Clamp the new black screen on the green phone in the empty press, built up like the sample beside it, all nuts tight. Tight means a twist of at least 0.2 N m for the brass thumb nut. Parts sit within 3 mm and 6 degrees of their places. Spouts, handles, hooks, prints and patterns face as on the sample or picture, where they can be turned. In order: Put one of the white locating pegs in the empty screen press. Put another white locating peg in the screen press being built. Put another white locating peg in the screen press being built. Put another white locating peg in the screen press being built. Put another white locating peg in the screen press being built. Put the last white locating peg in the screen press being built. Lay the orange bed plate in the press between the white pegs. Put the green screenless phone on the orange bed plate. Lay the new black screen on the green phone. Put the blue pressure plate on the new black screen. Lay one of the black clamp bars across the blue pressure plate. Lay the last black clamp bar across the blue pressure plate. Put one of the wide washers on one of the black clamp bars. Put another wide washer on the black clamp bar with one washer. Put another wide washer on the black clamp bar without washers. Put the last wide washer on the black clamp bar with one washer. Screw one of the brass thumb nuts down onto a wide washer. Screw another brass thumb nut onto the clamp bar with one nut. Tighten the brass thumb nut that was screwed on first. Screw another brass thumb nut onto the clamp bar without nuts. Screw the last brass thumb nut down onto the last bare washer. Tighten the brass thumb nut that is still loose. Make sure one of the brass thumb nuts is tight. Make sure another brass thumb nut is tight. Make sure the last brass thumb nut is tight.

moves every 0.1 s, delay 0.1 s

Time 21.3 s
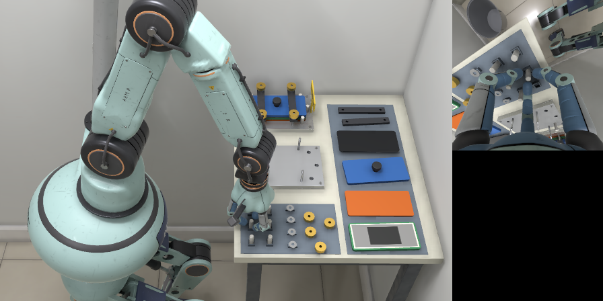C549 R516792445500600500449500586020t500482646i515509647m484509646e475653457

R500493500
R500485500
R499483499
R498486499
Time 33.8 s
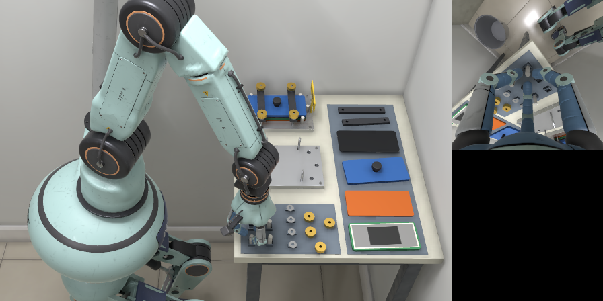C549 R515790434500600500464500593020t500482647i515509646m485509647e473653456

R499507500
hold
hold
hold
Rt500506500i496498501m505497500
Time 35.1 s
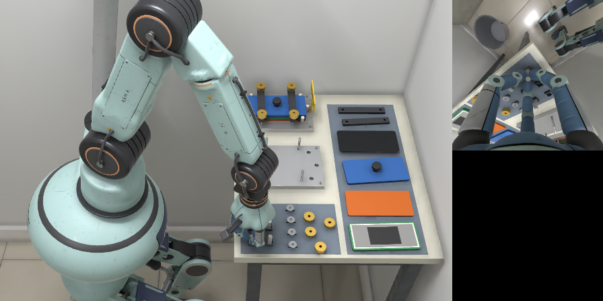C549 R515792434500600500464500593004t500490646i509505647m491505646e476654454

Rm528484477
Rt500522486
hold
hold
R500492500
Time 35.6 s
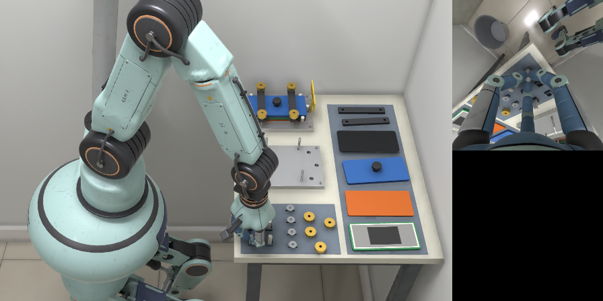C549 R515792434500600500464500593003t500491646i509505646m492505646e476654454

R500484502
R501481510
R502482521
R504487534
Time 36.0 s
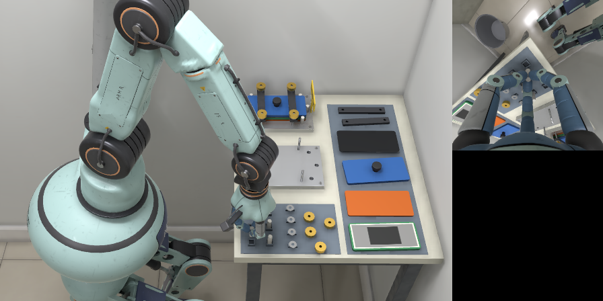C549 R515787436500600500464500593003t500491646i509505646m492505646e471652457

R505494544
R505498548
R505500549
R505500550
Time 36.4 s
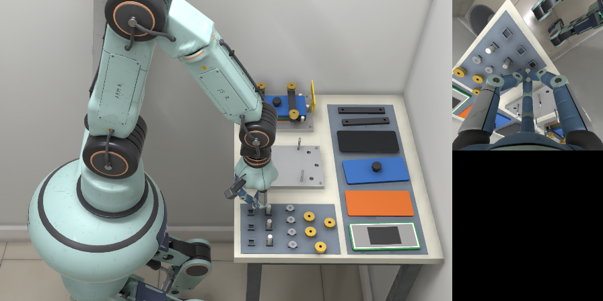C549 R517783453500600499464501593003t500491646i509505646m492505646e466650461

R505501548
R504504543
R504507535
R502511522
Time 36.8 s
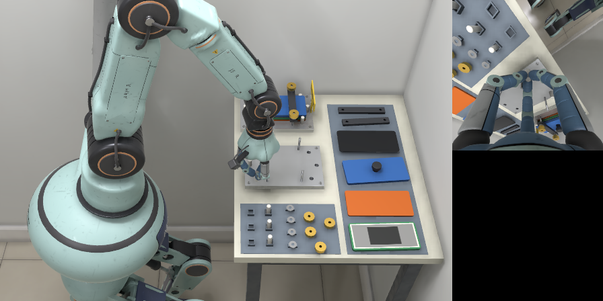C549 R519784473500600499464501593003t500491646i509505646m492505646e468651463

R501512510
R500508503
R500503500
Rm528485477
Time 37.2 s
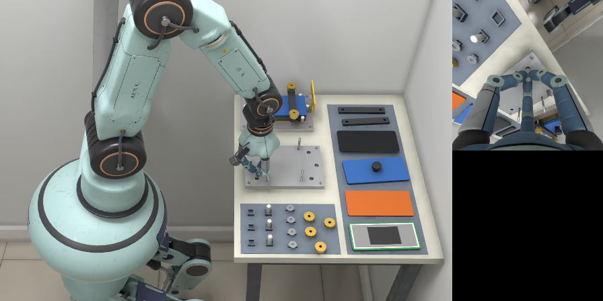C549 R520788479500600500464500593003t500491646i509505646m492505646e473653465

hold
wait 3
R500503500
R501505501
R501505501
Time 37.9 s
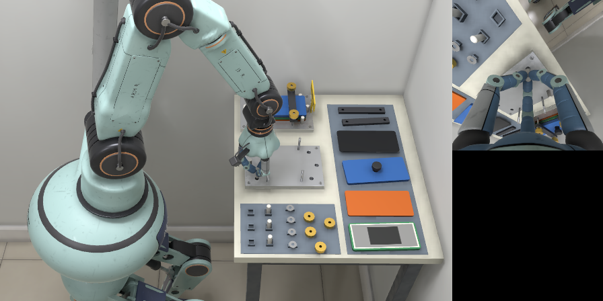C549 R520788479500600500464500593003t500491646i509505646m492505646e474653465

R500504500
R499504500
R500504500
R500504500
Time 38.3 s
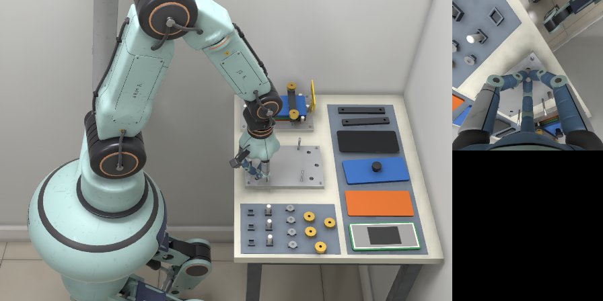C549 R520790480500600500464500593003t500491646i509505646m492505646e475654465

hold
hold
R500500500
R500497500
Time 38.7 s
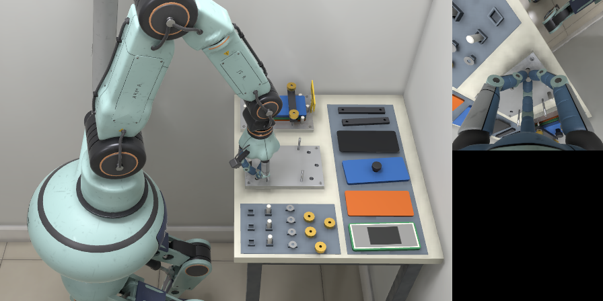C549 R520790480500600500464500593003t500491646i509505646m492505646e475654465

R499497499
hold
R499502500
R500504500
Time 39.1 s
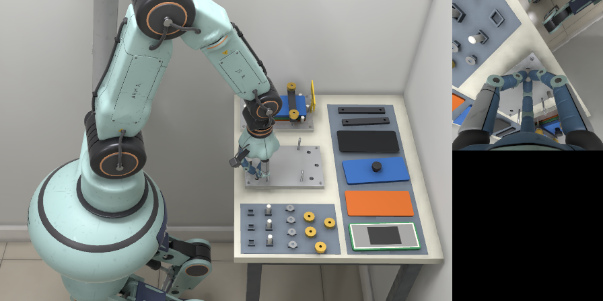C549 R520789479500600500464500593003t500491646i509505646m492505646e474653465

R500504500
R500503500
R500502500
hold
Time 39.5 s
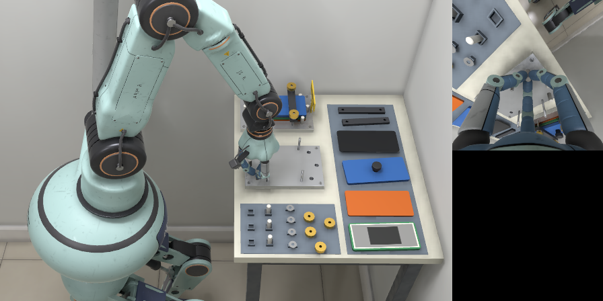C549 R520790479500600500464500593003t500491646i509505646m492505646e476654465

hold
R500502500
R500505500
R500506499
R501507499
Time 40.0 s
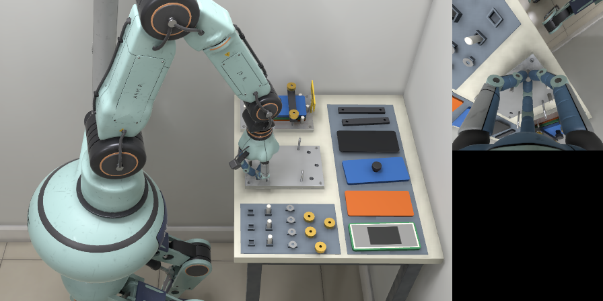C549 R520791479500600500464500593003t500491646i509505646m492505646e476654466

R500507500
R500508500
hold
R500507500
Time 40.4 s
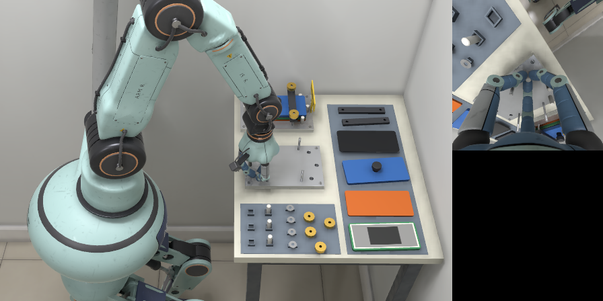C549 R520793479500600500464500593003t500491646i509505646m492505646e478655466

R500506500
R500504500
R500502499
R500501499
R500500500
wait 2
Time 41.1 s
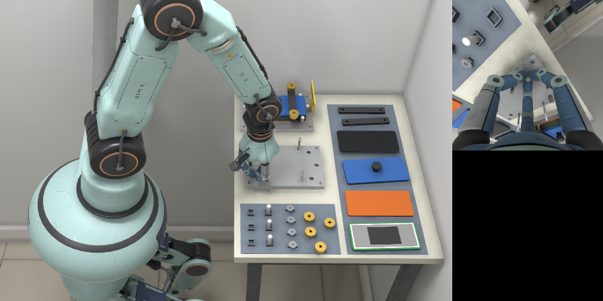C549 R520792479500600500464500593004t500491646i509505646m492505646e478654466

Rt500512493i484491490m515491490
R500500500t500500499i499500500m501500500
Rt500498500i502501500m498501500
R500500500t500496500i503502500m497502500
Rt500494500i505503500m495503500
Rt500494500i505503500m495503500
Ri503502500
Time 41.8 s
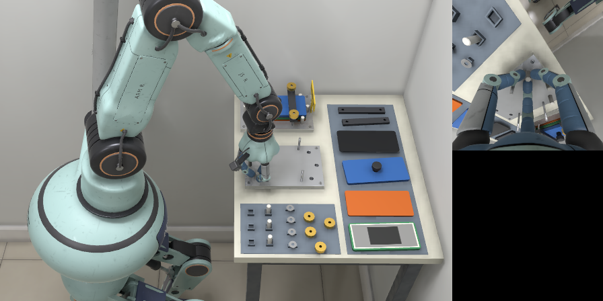C549 R520792479500600500464500593012t500486646i513507646m488507646e477654466

hold
hold
R500499500
R500495500
R500488500
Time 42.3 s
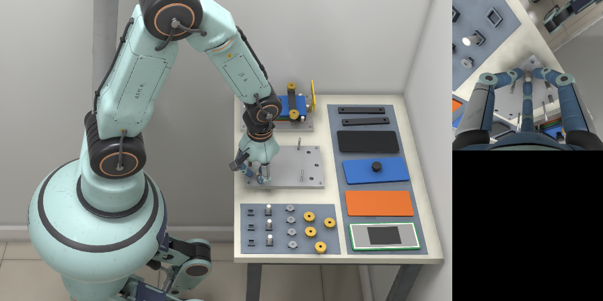C549 R520792479500600500464500593020t500482646i516509647m484509646e477654466

R500478498
R501469494
R503467486
R506473475
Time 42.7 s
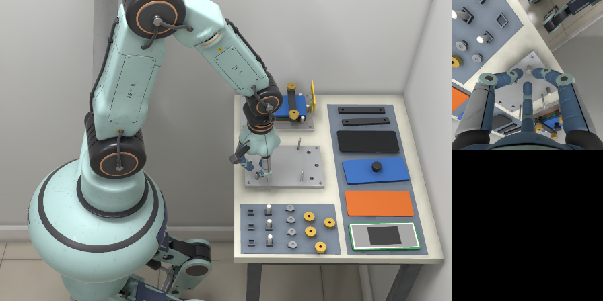C549 R520785478500600500464500593020t500482646i516509647m484509646e469651463

R508484465
R510496459
R510508461
R508519469
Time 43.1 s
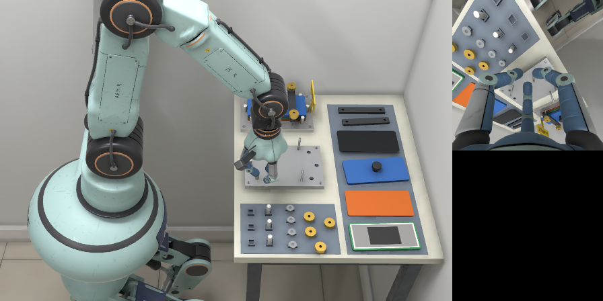C549 R524775464500600501464500593020t500482646i516509647m484509646e463650461

R505523482
R502522492
R500515498
R499507500
